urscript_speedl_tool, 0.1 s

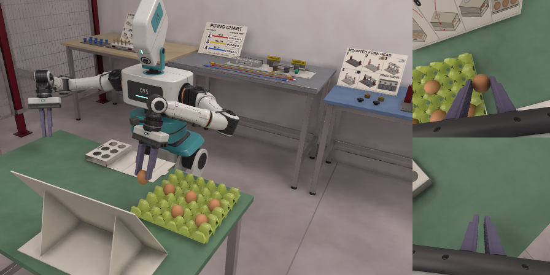R -695 724 1428, 8 92 -38, -98 0 -20, 13. L -202 690 1072, -18 95 -27, -82 1 57, 40. Base. Camera 1613, 2 45 89, 100 -4 0

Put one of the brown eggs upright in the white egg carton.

speedl(in_tool([0.000, 0.000, 0.000, 0.00, 0.00, 0.00]), a=5) # right
rq_move(230) # right
speedl(in_tool([-0.057, 0.282, -0.015, -0.16, 0.02, 0.48]), a=5) # left
rq_move(181) # left
set_base([0.000, 0.000, 0.00])
